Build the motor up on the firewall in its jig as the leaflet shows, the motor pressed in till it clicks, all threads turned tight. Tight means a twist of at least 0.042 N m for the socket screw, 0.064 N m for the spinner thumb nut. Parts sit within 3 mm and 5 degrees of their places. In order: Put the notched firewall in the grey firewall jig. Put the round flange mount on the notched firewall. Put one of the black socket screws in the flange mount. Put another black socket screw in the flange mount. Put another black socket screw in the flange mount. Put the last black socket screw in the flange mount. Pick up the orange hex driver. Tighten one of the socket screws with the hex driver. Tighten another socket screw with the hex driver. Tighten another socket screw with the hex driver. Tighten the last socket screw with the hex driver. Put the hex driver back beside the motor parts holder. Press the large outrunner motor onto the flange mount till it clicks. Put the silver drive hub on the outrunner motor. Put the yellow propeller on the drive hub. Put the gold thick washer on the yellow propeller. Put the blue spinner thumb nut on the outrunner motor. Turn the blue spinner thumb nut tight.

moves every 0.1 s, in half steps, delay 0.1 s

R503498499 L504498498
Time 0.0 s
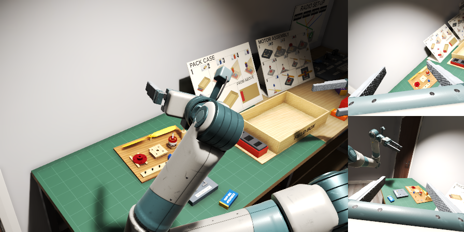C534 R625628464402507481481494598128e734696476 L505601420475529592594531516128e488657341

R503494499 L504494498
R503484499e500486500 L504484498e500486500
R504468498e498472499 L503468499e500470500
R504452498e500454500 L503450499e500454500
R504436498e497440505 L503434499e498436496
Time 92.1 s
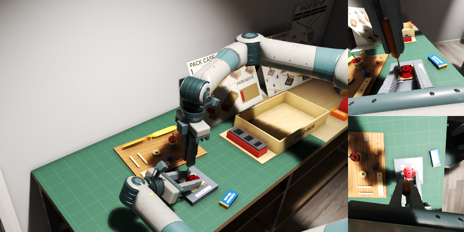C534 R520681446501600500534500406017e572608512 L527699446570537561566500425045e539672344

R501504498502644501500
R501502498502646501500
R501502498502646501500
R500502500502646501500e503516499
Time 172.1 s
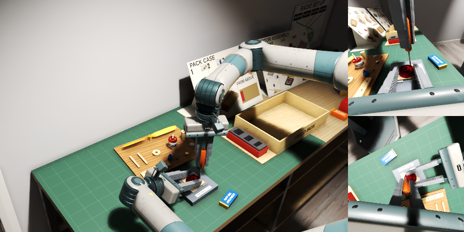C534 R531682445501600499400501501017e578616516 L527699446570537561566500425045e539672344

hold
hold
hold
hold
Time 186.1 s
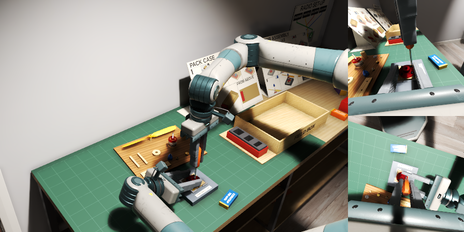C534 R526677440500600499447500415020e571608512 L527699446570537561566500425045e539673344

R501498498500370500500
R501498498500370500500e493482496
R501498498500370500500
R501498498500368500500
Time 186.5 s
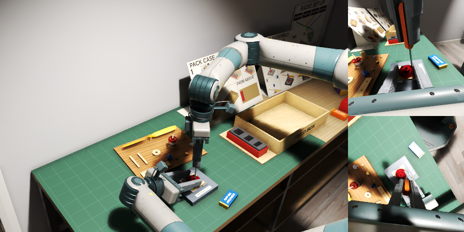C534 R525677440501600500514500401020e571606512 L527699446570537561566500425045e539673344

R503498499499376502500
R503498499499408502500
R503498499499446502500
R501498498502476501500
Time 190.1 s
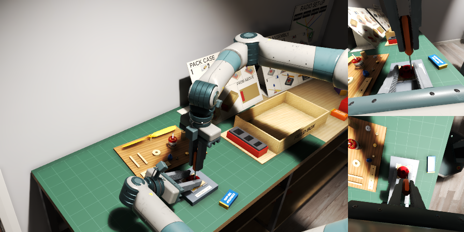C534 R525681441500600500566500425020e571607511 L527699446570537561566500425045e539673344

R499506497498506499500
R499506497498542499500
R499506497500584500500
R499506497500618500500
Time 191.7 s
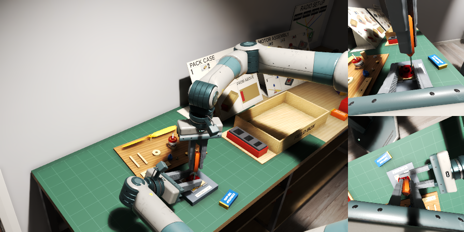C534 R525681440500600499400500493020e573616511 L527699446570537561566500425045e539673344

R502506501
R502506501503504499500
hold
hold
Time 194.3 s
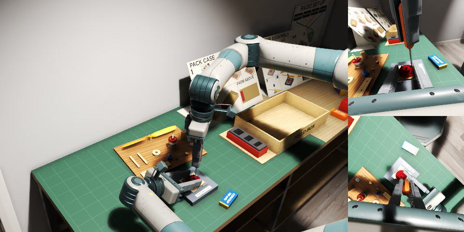C534 R526677441500600500490500401020e571608512 L527699446570537561566500425045e539672344

R503498499500358500500
R501498498500396500500
R501498498500438500500
hold
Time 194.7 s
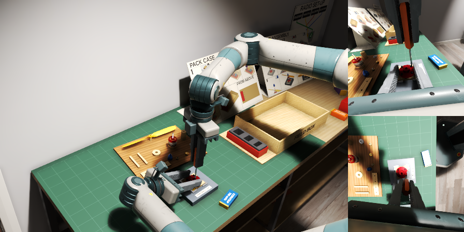C534 R526677441501600500558500418020e571606512 L527699446570537561566500425045e539672344

hold
hold
hold
hold
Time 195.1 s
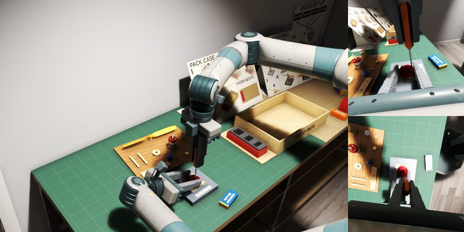C534 R526677441501600500561500421020e571606512 L527699446570537561566500425045e539672344

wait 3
R503498499499498502500
hold
hold
R501498498500500500500
hold
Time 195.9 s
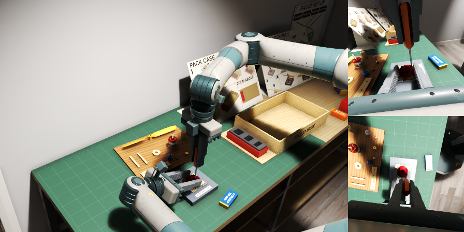C534 R526677441500600500561500421020e572606512 L527699446570537561566500425045e539672344

hold
hold
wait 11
R498504499
R496512499
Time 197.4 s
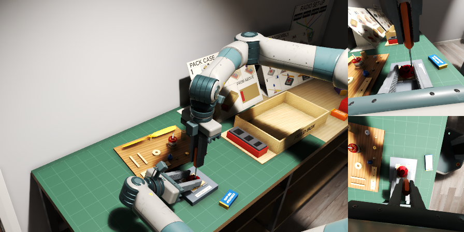C534 R526677441500600500561500421020e571606512 L527699446570537561566500425045e539672344

R496516499
R497518501
R500516500
R500514500
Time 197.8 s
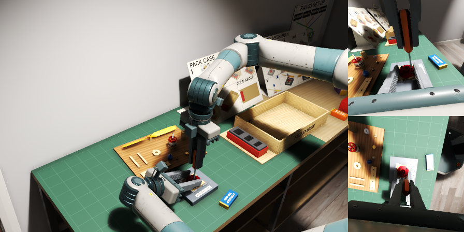C534 R525680441501600500561499421020e571608511 L527699446570537561566500425045e539672344

R500512500
R501510498
R501508498
hold
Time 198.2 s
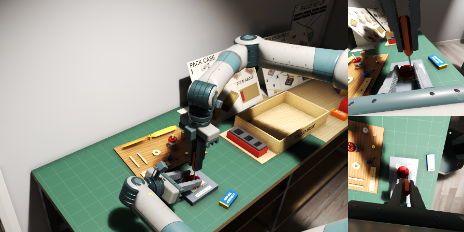C534 R525681441500600500561500421020e571609511 L527699446570537561566500425045e539672344

R503508499
R504508501500508500500
R504508501500542500500
R504508501500584500500
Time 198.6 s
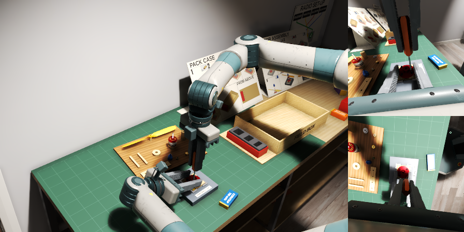C534 R525681441500600500558500418020e571609511 L527699446570537561566500425045e539672344

R503508499500618500500e501514498
R503506499501636498500
R503506499501644498500
R503506499500646500500
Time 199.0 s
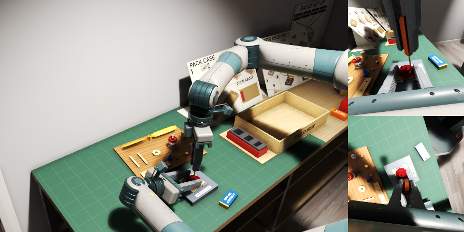C534 R525681441500600500497500400020e572611511 L527699446570537561566500425045e539673345

R503506499500648500500
R503506499500646500500
R501506498500648500500
R501506498500646500500
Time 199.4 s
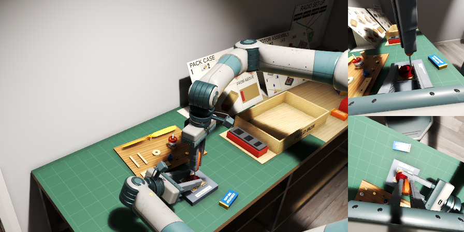C534 R525681441500600500428500430020e572614511 L527699446570537561566500425045e539673344

R501506498500648500500
R500506500500640500500
R500506500499604502500
R500506500499562502500
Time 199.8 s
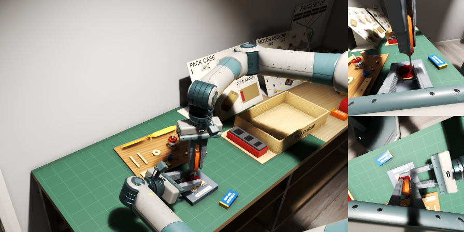C534 R525681441501600500400501500020e573617511 L527699446570537561566500425045e539673344

hold
hold
hold
hold
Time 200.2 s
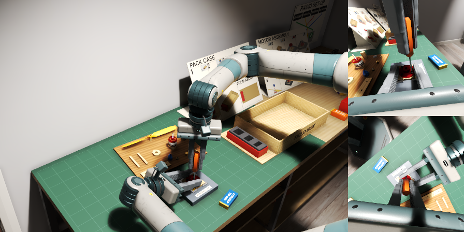C534 R525682441500600499400500507020e573618511 L527699446570537561566500425045e539673344

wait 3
R501498498
R501496498
R501490498
R501486498500494500500
R501486498500458500500
R501488498500416500500
R503496499500382500500
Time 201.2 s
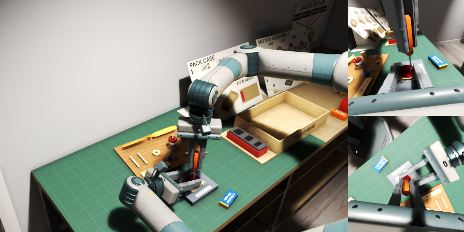C534 R525680441500600499400500498020e573617511 L527699446570537561566500425045e539673344

R503498499500364500500
R501498498500358500500
R501498498500356500500
R501498498499356502500
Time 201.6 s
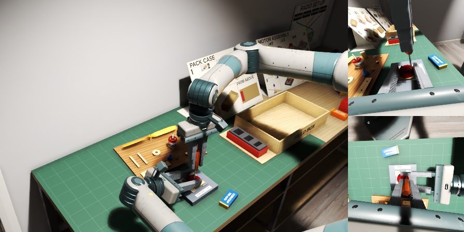C534 R525680441501600500425500434020e572614511 L527699446570537561566500425045e539673344

R501498498499356502500e496474502
R503498499499356502500
R503498499500354500500
R503498499500354500500
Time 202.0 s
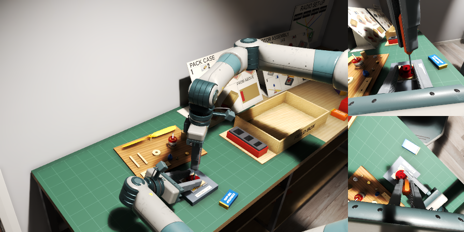C534 R525680441500600500491500400020e572610512 L527699446570537561566500425045e539673344

R501498498500362500500
R499500497500398500500
R499504497500438500500
R499506497
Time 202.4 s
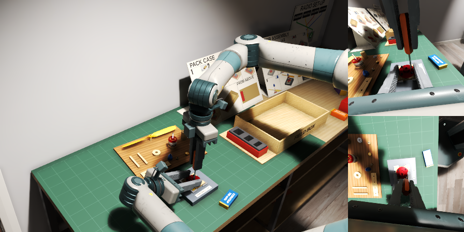C534 R525680441501600500555499417020e571608511 L527699446570537561566500425045e539673344

R499508497
R501508498
R501508498
R502506501
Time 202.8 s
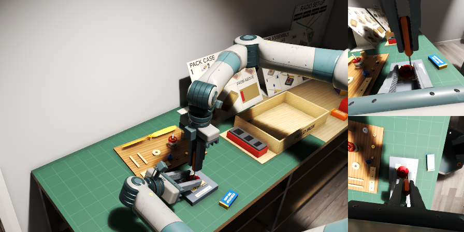C534 R525681441501600500561499421020e571609511 L527699446570537561566500425045e539673344

R503506502500508500500
R503506502500544500500
R503506502502586501500
R503504502503622499500
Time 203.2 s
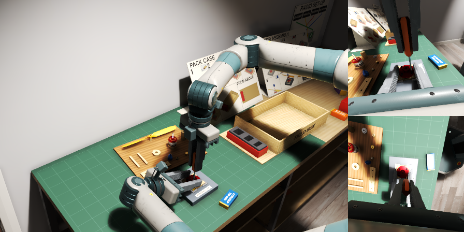C534 R525681441500600499553499416020e572610512 L527699446570537561566500425045e539673344

R503504499503638499500
R503502499501646498500
R503502499501648498500
R503502499501648498500
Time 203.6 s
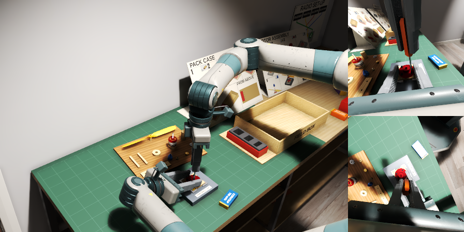C534 R525682441500600500486500401020e572613511 L527699446570537561566500425045e539673344

R503502499501648498500
R503502499501648498500
R503502499500650500500
R503502499500650500500
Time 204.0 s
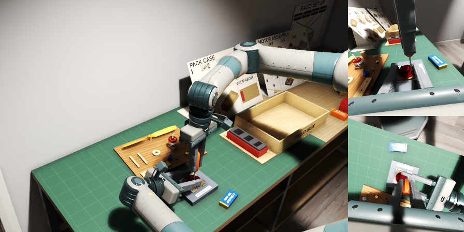C534 R525682441500600500421500439020e573616511 L527699446570537561566500425045e539673344

R503502499500650500500
R503502499500650500500e504520498
R501502498500650500500
R501502498500650500500
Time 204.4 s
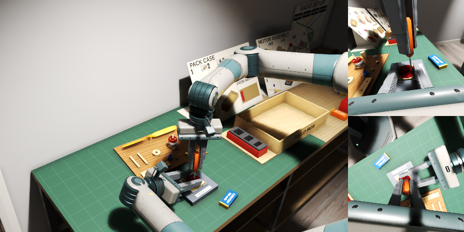C534 R525682441500600500401500512020e573619511 L527699446570537561566500425045e539673344

R501502498501648498500
R500502500500648500500
R500502500500648500500
R500502500502650501500
